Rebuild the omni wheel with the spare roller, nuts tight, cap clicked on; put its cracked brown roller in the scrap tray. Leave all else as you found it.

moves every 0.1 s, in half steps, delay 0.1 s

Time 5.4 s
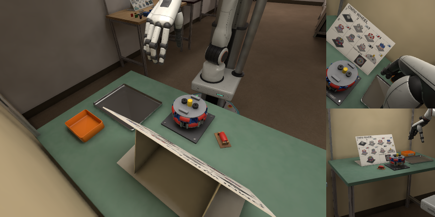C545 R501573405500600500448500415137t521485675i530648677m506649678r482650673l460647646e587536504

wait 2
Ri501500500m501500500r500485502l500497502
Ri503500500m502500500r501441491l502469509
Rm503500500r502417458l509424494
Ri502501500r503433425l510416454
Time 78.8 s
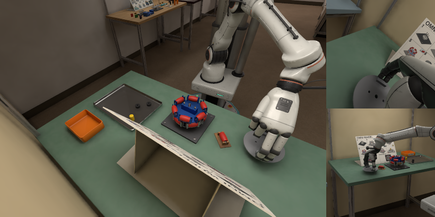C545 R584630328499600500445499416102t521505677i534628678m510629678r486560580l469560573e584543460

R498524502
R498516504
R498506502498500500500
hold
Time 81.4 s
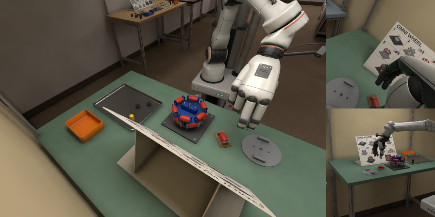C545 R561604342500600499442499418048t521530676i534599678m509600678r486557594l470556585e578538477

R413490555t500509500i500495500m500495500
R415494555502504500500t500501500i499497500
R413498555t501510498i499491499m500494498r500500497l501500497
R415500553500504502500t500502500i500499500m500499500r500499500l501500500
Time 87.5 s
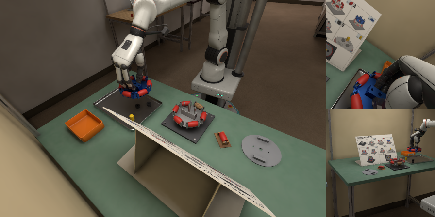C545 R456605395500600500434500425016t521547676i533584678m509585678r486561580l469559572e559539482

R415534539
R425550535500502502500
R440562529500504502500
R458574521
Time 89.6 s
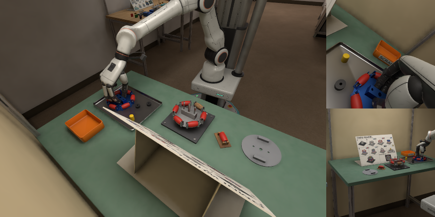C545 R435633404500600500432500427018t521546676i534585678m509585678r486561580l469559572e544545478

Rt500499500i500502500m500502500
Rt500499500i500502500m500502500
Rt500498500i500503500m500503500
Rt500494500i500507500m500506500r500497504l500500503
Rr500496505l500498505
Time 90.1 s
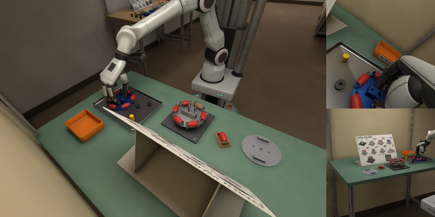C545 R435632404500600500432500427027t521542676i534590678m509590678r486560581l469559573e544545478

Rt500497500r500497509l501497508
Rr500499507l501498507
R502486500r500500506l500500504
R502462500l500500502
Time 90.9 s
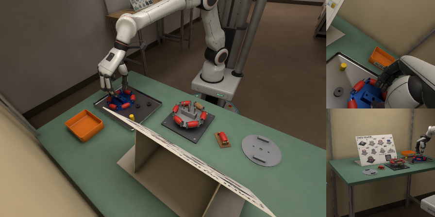C545 R438615403498600498430497428034t521539676i534594678m509593678r486557593l470556584e551541481

R584434481496504504500
R596452480496506504500
R602470476496506504500
R606482474498504504500
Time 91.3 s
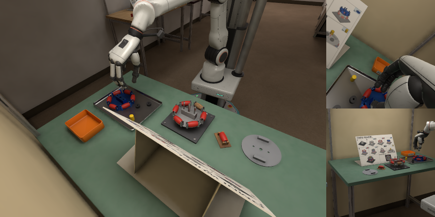C545 R458604398493600494428491432034t521539676i534594678m509593678r486557594l469555584e568537488

R606492474498504504500
R608496474496504504500
R606498474496504504500
R604500476496504502500
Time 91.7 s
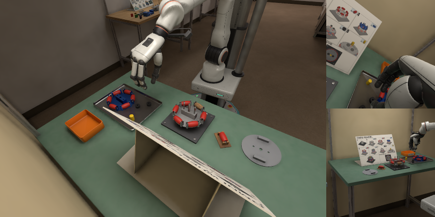C545 R481603392488599491426485435034t521539676i534594678m509593678r486557594l469555584e581536498

R606500474496504502500
R604500474496504502500
R606500474496504502500
R606500474496504502500
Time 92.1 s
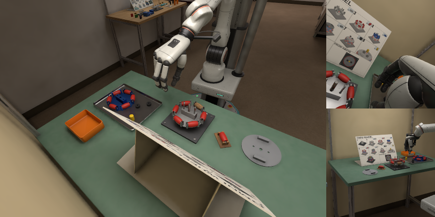C545 R504603386484598488424480438034t521539676i534594678m509593678r486557594l469555584e586537509

R604502474496504502500
R604506474498504502500
R596522476498504502500
R584542477496502502500
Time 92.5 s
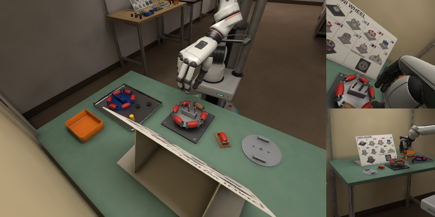C545 R527604381480597486423475442034t521539676i534594678m509593678r486557594l469555584e582537514

R560556483498502500500
R528558492
R506542498500500498500
R498520502
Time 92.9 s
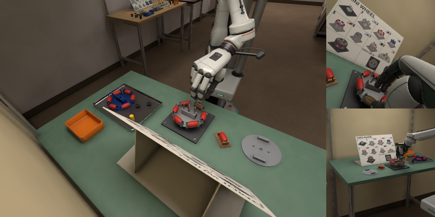C545 R535615378479596485422474443034t521539676i534594678m509593678r486557594l469555584e580537512

hold
hold
hold
hold
hold
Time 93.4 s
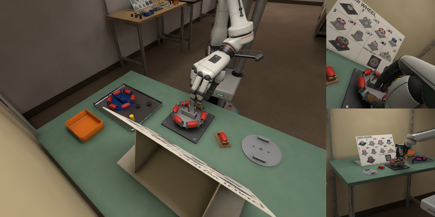C545 R535616378479597484422474443034t521539676i534594678m509593678r486557594l469555584e580537512

R496502502
hold
hold
hold
R496512498i500499500
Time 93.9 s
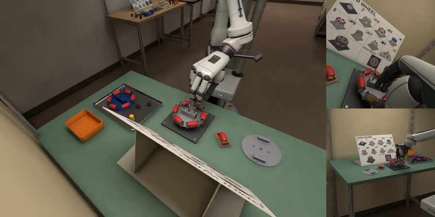C545 R534616378479597484422474443034t521539676i534594678m509593678r486557594l469555584e580537511

R494526496
R492532496
R492530498
R494526498
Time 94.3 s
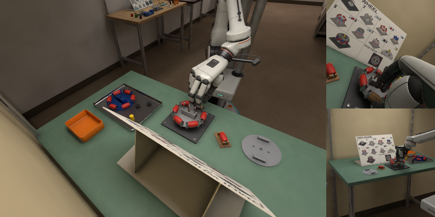C545 R533622377479597485422474443033t521539676i534593678m509593678r486557594l469555584e580536508

R496522498
R496514498
R498504500
hold
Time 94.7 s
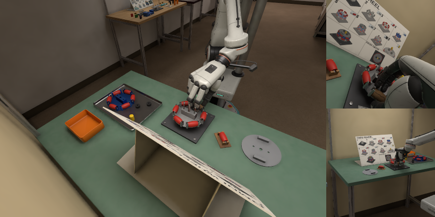C545 R532626377479597485422474443033t521539676i534593678m509593678r486557594l469555584e580536506

Rt500502501i500496500m500496500
Rt500508501i500491500m500491500
Rt500512500m500489500
Rt500507499i500493499m500494499
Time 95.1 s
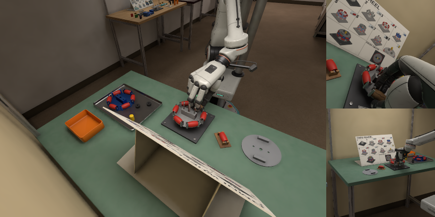C545 R532626377479597485422474443020t521545678i534586679m509586679r486557594l469555584e580536506

Ri500497499m500498498
Rt501511496i499495498m499495497r500500497l501501497
Rt502518494i498493497m499492496r500500496l501501496
Rt502519494i498492497m499491496r500500496
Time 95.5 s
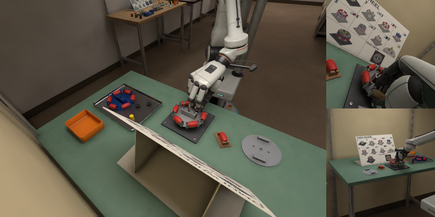C545 R532626377479597485422474443019t521546677i534585678m509586678r486557591l470556582e580536506

Rr500500496l501501496
R498494502r500500496
R498486502r500501496l501501497
R500476502r500501496l500501497
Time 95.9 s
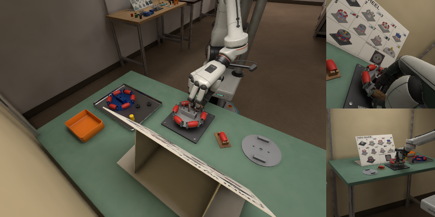C545 R532625377479597484422474443018t521546676i533585678m509586678r486557587l470557578e580536507

R500470502
R500466502r499501496l500501497
R500468500
R498480500r500501497l500501497
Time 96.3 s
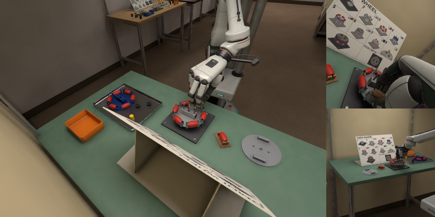C545 R532618377479597484422474443018t521546676i533585678m509585678r486558582l470559574e580537509

hold
Rr500502498
hold
R500494502
R498476502500502500500
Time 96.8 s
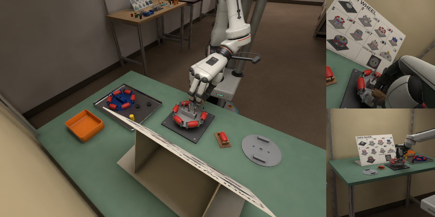C545 R532617377479597485422474443018t521546676i533585678m509585678r486560579l469559572e580537509

R492456500
R466444497500504500500
R436444495500508498500
R414460493500508498500
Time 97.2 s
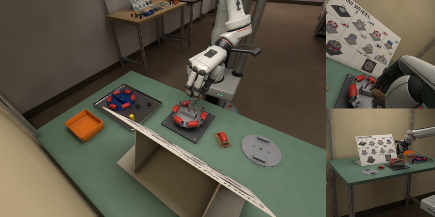C545 R527608376479597485421474445018t521546676i533585678m509585678r486560579l469559572e581537510

R400480490500508500500
R394494490500510502500
R392498492500510502500
R394498492500510502500
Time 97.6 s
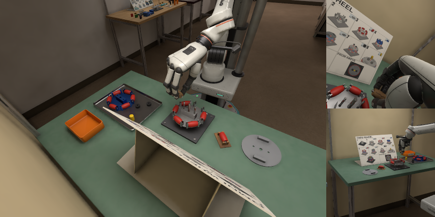C545 R506604374480597487417476450018t521546676i533585678m509585678r486560579l469559572e580536501

R394498490498510504500
R396498490498508504500
R394498492498508502500
R394498492498510502500
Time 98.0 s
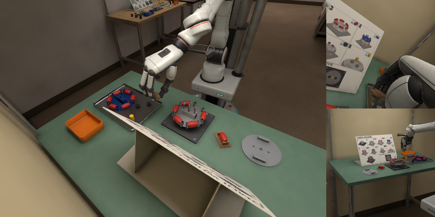C545 R480604372479597489414476456018t521546676i533585678m509585678r486560579l469559572e573536486

R394500490498510504500
R394500490500510504500
R396498492500510502500
R394498492498508502500
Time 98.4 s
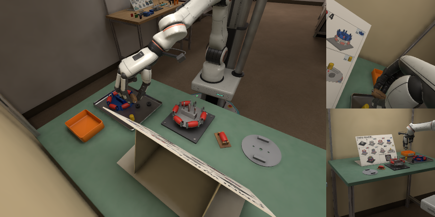C545 R457604370479597491411477462018t521546676i533585678m509585678r486560579l469559572e562540474

R394498490498508504500
R394498490498510504500t501517495i499491497r499501500
R396498490498510504500
R394500490498510504500
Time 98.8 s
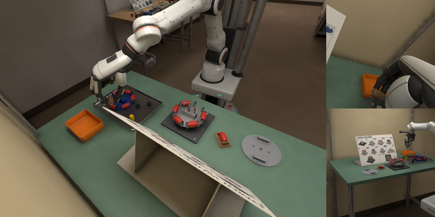C545 R433604367478597492408477468018t521546676i534585678m509585678r486561580l469559572e548548463

R394502490498510504500
R398512490500508502500
R404526490500508502500
R418550491498508504500
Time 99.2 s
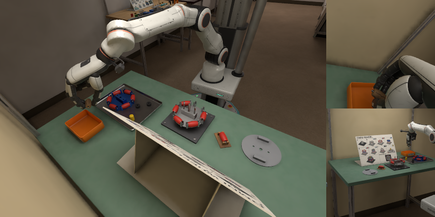C545 R411607365479598494406478473018t521546676i534585678m509585678r485561580l469559572e531564452

R436568493498508504500
R464564495498508504500
R486550498
R498524498500502504500
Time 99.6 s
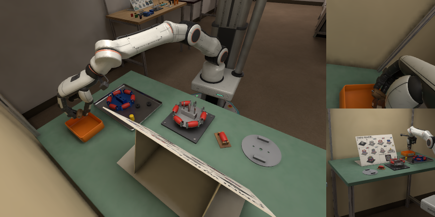C545 R402619364478597494405477478018t521546676i534584678m509585678r485561580l469559572e525572449

hold
hold
hold
hold
hold
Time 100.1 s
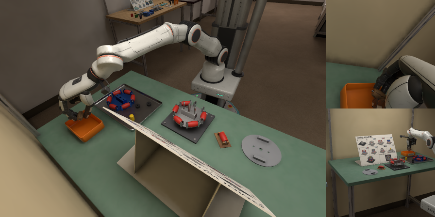C545 R402621364477597495405476478018t521546676i534584678m509585678r485561580l469559572e525572448

R504498502
hold
hold
R502498500
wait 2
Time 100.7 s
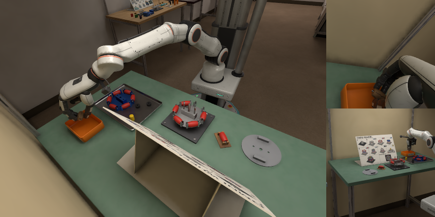C545 R402621364476597495405476478018t521546676i534584678m509585678r485561580l469559572e525572448

R496516494
R490536486
R492550488
R498546498
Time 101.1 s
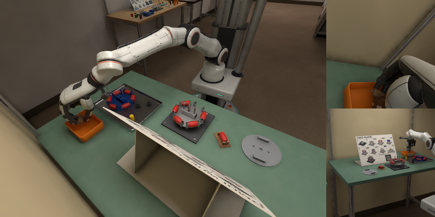C545 R400628362477597495405476478018t521546676i534584678m509585678r485561580l469559572e523576446

R502534502
R502520502
R502508500
hold
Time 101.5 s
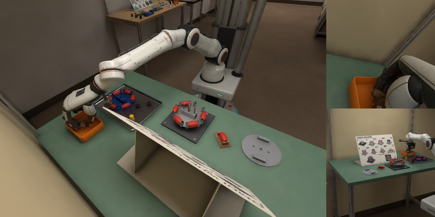C545 R400633362476597495405476478018t521546676i534585678m509586678r485561580l469559572e523576447

hold
Rt501509498i499496499m500495499
Rt501500500i500499500m500499500
Rt500499500i500501500m500501500
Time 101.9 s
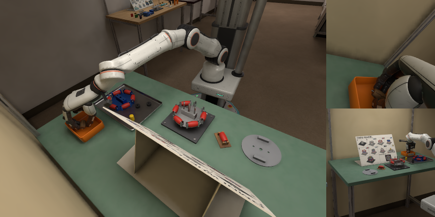C545 R400633362476597495405476478019t521546676i534585678m509586679r485561580l469559572e523576447

Rt500498500i500501500m500501499
R502504502t500497500i500502499m500502499
hold
Rt500496501i500501500
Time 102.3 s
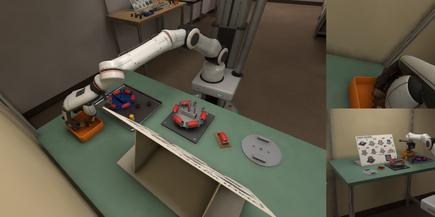C545 R400634362476597495405476478022t521545676i534588677m509589678r485561580l469559572e523576447

Rt500495501
R502490502
R502466502t500494501r501500500l499500500
R504434502t500498500i500501500r501499501l499499501
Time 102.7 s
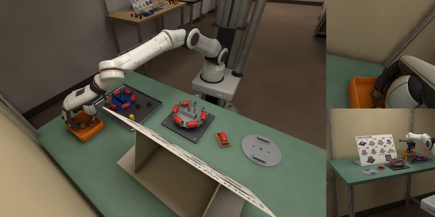C545 R400633362477597495405476478026t521542677i534588678m509589678r486561580l469559572e523576447

R510406502500502498500t501501500m500501500r501500505l500498505
R528402502t501502500r500498505
R552412503500502496500r500496506l501498507
R578426503500502496500t500499500i500502500m500501500r499498508l501500505
